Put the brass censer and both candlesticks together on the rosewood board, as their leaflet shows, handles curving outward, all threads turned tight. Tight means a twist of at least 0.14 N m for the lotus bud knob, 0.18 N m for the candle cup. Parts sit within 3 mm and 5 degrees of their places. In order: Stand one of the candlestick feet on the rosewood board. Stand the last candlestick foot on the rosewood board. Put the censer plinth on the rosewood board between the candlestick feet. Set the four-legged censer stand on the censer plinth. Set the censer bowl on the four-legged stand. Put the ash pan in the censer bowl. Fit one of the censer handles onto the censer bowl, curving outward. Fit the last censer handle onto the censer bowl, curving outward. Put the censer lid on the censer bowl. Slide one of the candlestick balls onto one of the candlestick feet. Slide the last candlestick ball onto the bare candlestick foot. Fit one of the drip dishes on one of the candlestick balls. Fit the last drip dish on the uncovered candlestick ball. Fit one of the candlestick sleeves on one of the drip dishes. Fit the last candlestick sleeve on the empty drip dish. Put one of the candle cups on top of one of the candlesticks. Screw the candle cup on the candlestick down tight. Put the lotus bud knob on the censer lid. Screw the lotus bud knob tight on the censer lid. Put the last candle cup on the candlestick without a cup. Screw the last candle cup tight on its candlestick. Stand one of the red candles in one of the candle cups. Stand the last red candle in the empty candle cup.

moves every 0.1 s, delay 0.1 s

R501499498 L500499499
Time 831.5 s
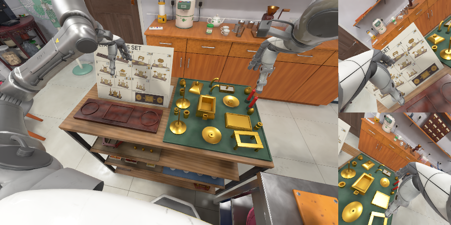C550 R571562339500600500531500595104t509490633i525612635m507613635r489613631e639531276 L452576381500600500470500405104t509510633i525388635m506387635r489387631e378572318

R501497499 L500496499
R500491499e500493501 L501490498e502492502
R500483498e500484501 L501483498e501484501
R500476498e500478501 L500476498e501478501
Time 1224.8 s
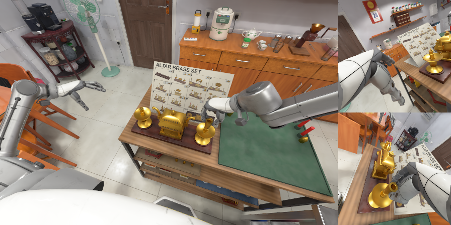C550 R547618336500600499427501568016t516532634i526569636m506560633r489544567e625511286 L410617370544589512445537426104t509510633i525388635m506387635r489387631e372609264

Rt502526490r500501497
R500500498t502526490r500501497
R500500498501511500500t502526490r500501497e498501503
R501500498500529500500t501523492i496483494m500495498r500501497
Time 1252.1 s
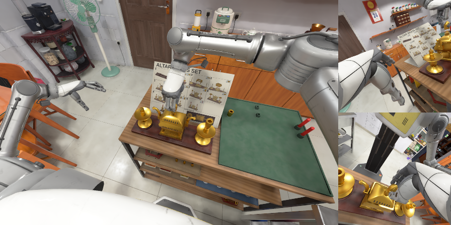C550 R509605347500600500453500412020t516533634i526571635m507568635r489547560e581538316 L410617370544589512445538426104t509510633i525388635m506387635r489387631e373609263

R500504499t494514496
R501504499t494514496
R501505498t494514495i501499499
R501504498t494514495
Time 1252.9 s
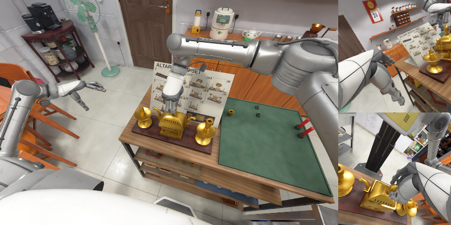C550 R508609348500600500453500412020t516533634i527571634m506567635r489547560e581541316 L410617370544589512445537426104t509510633i525388635m506387635r489387631e373609263

Rt494514496
Rt494514496i499498500
Rt494515496m499489495
Rt494515495
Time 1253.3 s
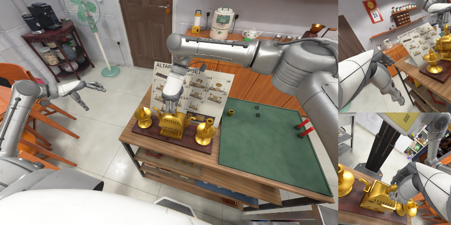C550 R508609348500600500453500412020t516533634i525570634m507567635r489547560e581541316 L410617370544589512445538426104t509510633i525388635m506387635r489387631e373609263

Rt494515495
Rt494515495e499511501
Rt494514496e501518500
Rt494514496i500497499e500518500 Le500499503
R501500499t494514496
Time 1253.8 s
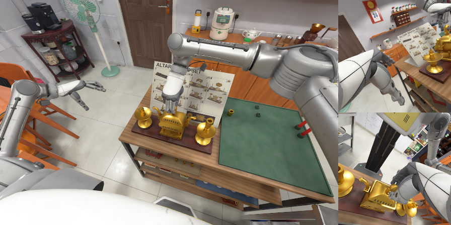C550 R508609348500600500453500412020t516533634i525570635m507567635r489547560e582544316 L410617370544589512445537426104t509510633i525388635m506387635r489387631e373609263

R501500499500507500500t494514496
R501500499500519500500t494514495
R502500499501532500500t494515495e530495493
R503500499501545500500t494515495
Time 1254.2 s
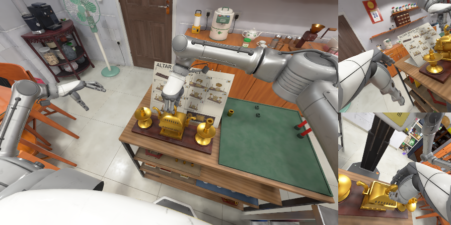C550 R508609348501600500438500421019t516533634i525570634m507567634r489547560e585547315 L410617370544589512445538426104t509510633i525388635m506387635r489387631e373609263

R503499499500553501500t494514496e545484484
R503499499501555501500t494514496
R502499498501548501500t494514496e527465485
R501499497501536502500t494513496e511461490
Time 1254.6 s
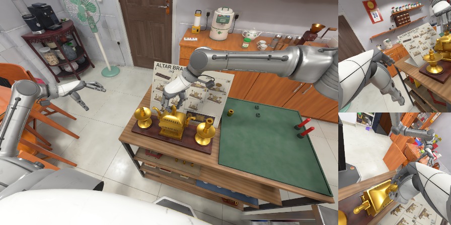C550 R509609348502600500401502484019t516534633i526570634m507568634r489547560e602539310 L410617370544589512445538426104t509510633i525388635m506387635r489387631e372609263

R501499498501527502500t494514496e497453493
R501499499501524501500t494514496e485448495
R502499499500524501500t494514496e485458495
R502499497500525501500t494514496
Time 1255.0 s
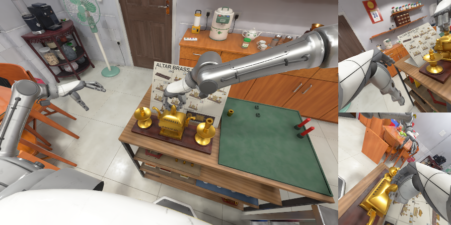C550 R509609348501600500404501529019t516533634i526570634m507567634r489547560e600515306 L410617370544589512445538426104t509510633i525388635m506387635r489387631e373609264

R502500496500527501500t494514496m499489496
R502499498501529501500t494514496
R502499499501532501500t494514496
R501499498501541500500t494513496e501536506
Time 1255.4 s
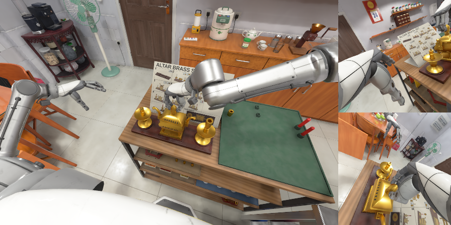C550 R509609347501600500421501561019t516534634i526570634m506567635r489547560e606525305 L410617370544589512444537426104t509510633i525388635m506387635r489387631e372609263

R500499498501550500500t494513496
R500499498501555500500t494513496e472518516
R500499499500555500500t494513496
R500499499500555499500t494513496e453506520
